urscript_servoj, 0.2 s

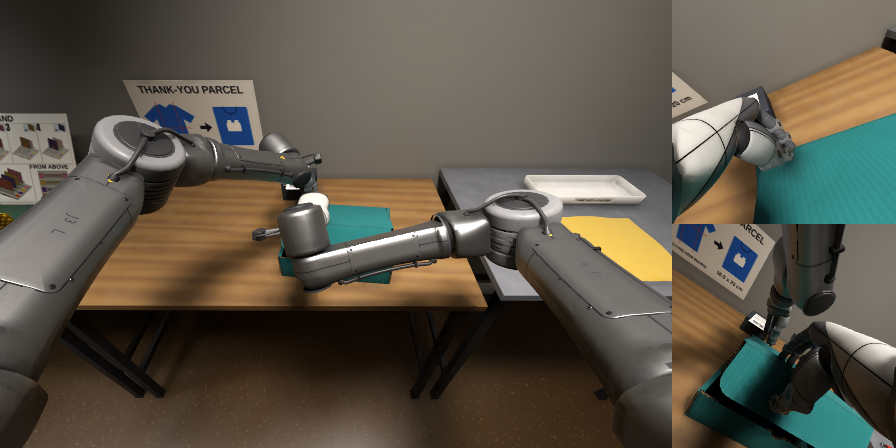R joints 73 25 -86 107 17 -94 106, 654 58 969, 34 -2 -94, 94 -7 34, 58, tips 12 12 134, 25 86 136, 6 86 135, -11 82 131. L joints 89 27 -110 58 95 -31 62, 850 67 906, -12 -27 -96, -99 0 13, 0, tips 18 -46 134, 25 -56 136, 7 -54 135, -11 -52 129. Torso joints 739. Base. Head 0 42. Camera 139 0 1445, 74 0 -67, 0 -100 0
servoj([1.2750, 0.4322, -1.4994, 1.8687, 0.2893, -1.6422, 1.8432]) # right
rq_move(113) # right
set_thumb([0.012, 0.012, 0.134]) # right
set_index([0.025, 0.086, 0.136]) # right
set_middle([0.006, 0.086, 0.135]) # right
set_ring([-0.011, 0.082, 0.131]) # right
servoj([1.5608, 0.4671, -1.9209, 1.0057, 1.6509, -0.5344, 1.0769]) # left
rq_move(255) # left
set_thumb([0.018, -0.046, 0.134]) # left
set_index([0.025, -0.056, 0.136]) # left
set_middle([0.007, -0.054, 0.135]) # left
set_ring([-0.011, -0.052, 0.129]) # left
set_torso([0.739])
set_base([0.000, 0.000, 0.0000])
set_head([-0.0017, 0.7323])

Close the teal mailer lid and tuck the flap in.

servoj([1.2723, 0.4252, -1.5148, 1.8572, 0.2561, -1.6507, 1.8554]) # right
rq_move(111) # right
set_thumb([0.012, 0.011, 0.134]) # right
set_index([0.025, 0.087, 0.136]) # right
set_ring([-0.011, 0.083, 0.131]) # right
servoj([1.5509, 0.4630, -1.9172, 0.9978, 1.6568, -0.5329, 1.0705]) # left
set_thumb([0.018, -0.049, 0.133]) # left
set_index([0.025, -0.053, 0.135]) # left
set_middle([0.007, -0.053, 0.135]) # left
set_ring([-0.011, -0.055, 0.132]) # left
